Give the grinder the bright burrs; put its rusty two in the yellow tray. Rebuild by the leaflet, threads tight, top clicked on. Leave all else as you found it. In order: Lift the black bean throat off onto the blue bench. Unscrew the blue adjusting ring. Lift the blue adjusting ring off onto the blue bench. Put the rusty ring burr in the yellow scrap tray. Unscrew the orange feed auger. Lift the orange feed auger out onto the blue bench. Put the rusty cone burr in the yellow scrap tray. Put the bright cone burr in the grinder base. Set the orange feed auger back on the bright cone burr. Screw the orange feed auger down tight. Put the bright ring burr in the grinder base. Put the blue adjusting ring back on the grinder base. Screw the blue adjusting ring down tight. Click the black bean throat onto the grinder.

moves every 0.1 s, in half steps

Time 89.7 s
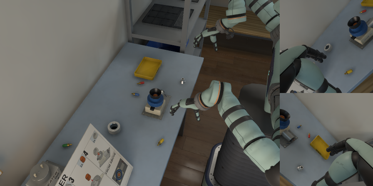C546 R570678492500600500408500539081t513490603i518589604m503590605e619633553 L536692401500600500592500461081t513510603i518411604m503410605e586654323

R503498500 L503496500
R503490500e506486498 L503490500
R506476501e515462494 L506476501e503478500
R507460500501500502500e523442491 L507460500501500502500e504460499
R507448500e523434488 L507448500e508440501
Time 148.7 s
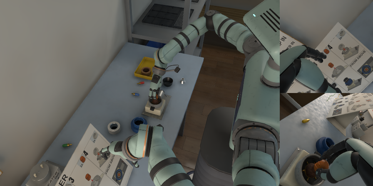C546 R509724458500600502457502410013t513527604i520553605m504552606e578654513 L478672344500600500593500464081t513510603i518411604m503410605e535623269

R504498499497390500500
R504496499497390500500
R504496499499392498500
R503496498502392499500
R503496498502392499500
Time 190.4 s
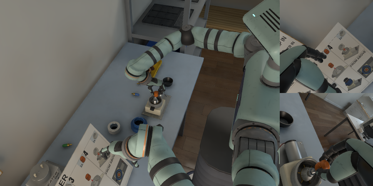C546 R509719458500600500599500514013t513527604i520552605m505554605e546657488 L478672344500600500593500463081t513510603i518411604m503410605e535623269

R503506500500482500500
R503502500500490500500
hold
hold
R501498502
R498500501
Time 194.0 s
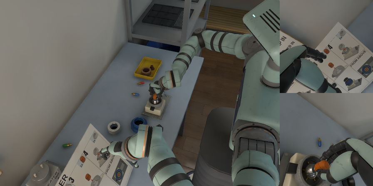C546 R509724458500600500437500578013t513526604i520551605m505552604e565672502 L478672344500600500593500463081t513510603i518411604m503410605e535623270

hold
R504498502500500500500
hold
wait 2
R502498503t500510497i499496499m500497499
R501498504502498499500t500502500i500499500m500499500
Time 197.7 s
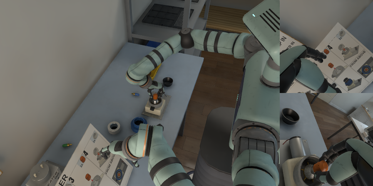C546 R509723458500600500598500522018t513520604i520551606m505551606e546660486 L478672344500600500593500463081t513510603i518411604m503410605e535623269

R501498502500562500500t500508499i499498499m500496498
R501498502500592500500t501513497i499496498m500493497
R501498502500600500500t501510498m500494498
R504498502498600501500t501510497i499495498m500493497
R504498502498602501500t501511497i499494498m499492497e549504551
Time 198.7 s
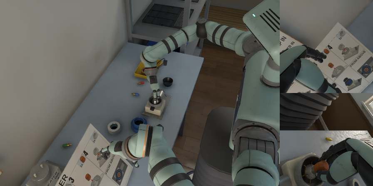C546 R509724457500600501503501400014t512524604i520550605m505551605e570661508 L478672344500600500593500463081t513510603i518411604m503410605e535623269

R505498504498602501500
R505498504500598500500
R505498504500590500500
R508500501498586501500e525486511
R508500501498586501500e527528507
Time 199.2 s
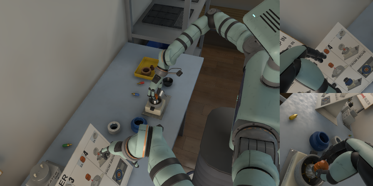C546 R509724458501600500423501436013t513525604i521551605m505551606e580653514 L478672344500600500593500463081t513510603i518411604m503410605e535623269

R507500500500590500500
R507498500501596502500i498492497m500489495
R506498501501600502500
R506498501501602502500
R506498498501602502500
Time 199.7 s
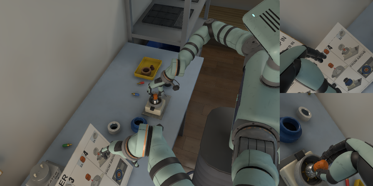C546 R509724458501600499402501522014t514525604i521552605m505551605e578666511 L478672344500600500593500463081t513510603i518411604m503410605e535623269

R506498498501602502500
R504498499503596500500t500509497i498493497m499491496
R503496498503562500500t500504499i499497499m500497499
Rt499500500i500501500m500501500
Rt500499500i500502500m501502500
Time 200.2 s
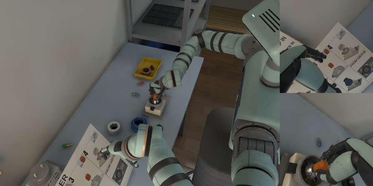C546 R509724458500600500437500578015t513524604i520552605m505552606e565672502 L478672344500600500593500463081t513510603i518411604m503410605e535623269

R504498499500494500500t501499500i500502500m500502500
R504498499500460500500t501498500i500502500m500502500e527494520
R503498500502422499500t500495500i500506500m500506500
R504498502500402500500t499493500i500509500m500510499
R504496502498398501500t499495500i500507500m500508499
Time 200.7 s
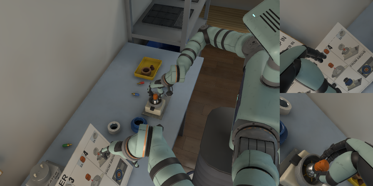C546 R509724458501600500408501539027t514520604i521559605m505559606e575669509 L478672344500600500593500463081t513510603i518411604m503410605e535623269

R503496500498398501500i499503500m500503500
R503498500500398500500
R501498502498400501500
R501496502497404500500
R501494502497408500500
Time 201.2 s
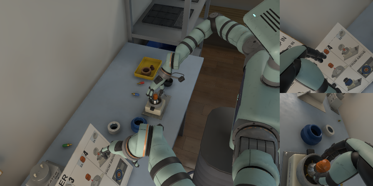C546 R510724458501600501415501447033t513517604i520562605m505562605e582657515 L478672344500600500593500464081t513510603i518411604m503410605e535623269

R500494503498412501500
R498496501498410501500
R500496497497404500500
R502496496497400500500
R503496498499398498500
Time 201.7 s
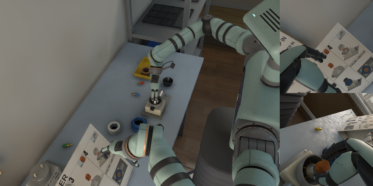C546 R509724458499600500487500401033t513517604i520562605m505562606e573660510 L478672344500600500593500463081t513510603i518411604m503410605e535623269

R502496499500398497500
R502496499502398499500e422500448
R503496498500398500500
R503496498502398499500
R502496499503396500500t499504501i500495500m500494500
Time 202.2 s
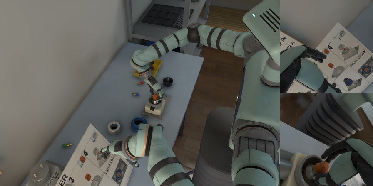C546 R509724458499600499567500426033t513517604i520562605m505562606e555662497 L478672344500600500593500464081t513510603i518411604m503410605e535623269

R502496499503398500500
R503498500502398499500t500504500i500495500m500494500
R504498502503398500500t500505500i500495500m500494500
R503496500503418500500t500505500i500495500m500494500
R503496500503456498500t500505500i500495500m500494500
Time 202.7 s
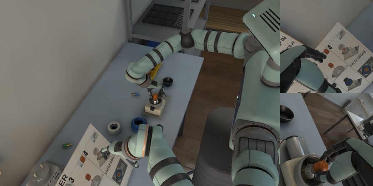C546 R509724458500600499599501517019t513522605i520555605m505553606e546660487 L478672344500600500593500463081t513510603i518411604m503410605e535623269

Rt500499500i500495500m500494500
R503498500501498502500i500495500m500499499
Rt500505499i500499500m500497499
Rt500513497i500497499m500495498
R501498502500520500500t501519495i499495498m499492497
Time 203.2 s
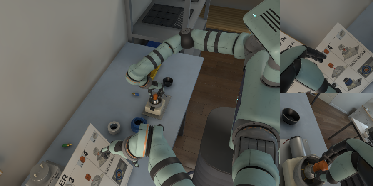C546 R509724458500600500597500523016t513523605i520551606m506550606e546660486 L478672344500600500593500463081t513510603i518411604m503410605e535623269

R501498502500560500500t501515496i499495498m499494497
R504498502500590500500m499493497
R504498502498600501500t502514496i499494498
R504498502498602501500t502516495i499493497m500492496
R504498502500602500500t502517494i499492497m500491496
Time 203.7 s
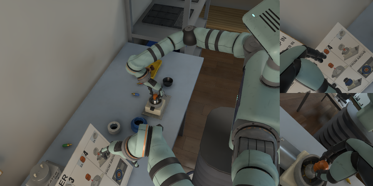C546 R509724457500600500585500447014t512524605i520551605m505550606e552661494 L478672344500600500593500463081t513510603i518411604m503410605e535623269

R504498502500602500500e556502553
R505498504498602501500t503518494i499493498
R505498504498602501500
R505498504498602501500
R507498502498602501500e571482543
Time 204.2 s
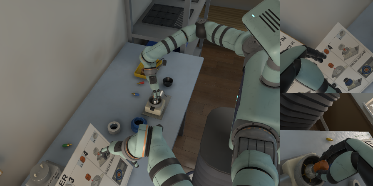C546 R509724457500600501505501400014t512524604i520551605m505550606e569661508 L478672344500600500593500463081t513510603i518411604m503410605e535624269

R507498502498602501500
R507498502498600501500t505517495
R507498502498592501500
R508498501498586501500e523480511
R509500499500586500500i498491496e525524507
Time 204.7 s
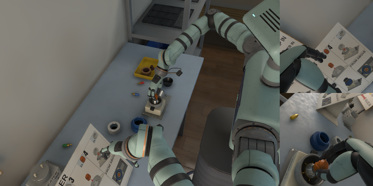C546 R509724458501600501424501435013t513526604i521552606m505551606e580653514 L478672344500600500593500463081t513510603i518411604m503410605e535623269

R508500497500590500500
R506498498500596503500
R506498498500600503500
R506498498500602503500
R503498498501604502500
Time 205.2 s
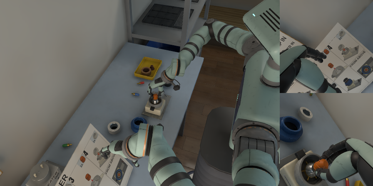C546 R509724458501600499401501510013t514526604i520553605m505551606e578666511 L478672344500600500593500463081t513510603i518411604m503410605e535623269

R503498498501602502500t501514495i498489497e431536453
R503496498501598502500t501513496i498491497m500492496
R502496496503566500500t500505499i499496499m500497499
Rt500501500i500501500m500501500
Rt501500500i500502500m500501500
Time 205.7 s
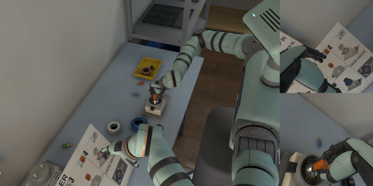C546 R509724458500600500436500577015t514524605i520553605m505551606e565672502 L478672344500600500593500463081t513510603i518411604m503410605e535623269

R503498500500496500500t501499500i500502500m500502500
R503498500500466500500t501498500i500502500m500502500
R502498499500426500500t500496500i500504500m500505500
R503498500500404500500t499493500i500508500m500511499
R504496502500398500500m500511499e565460545
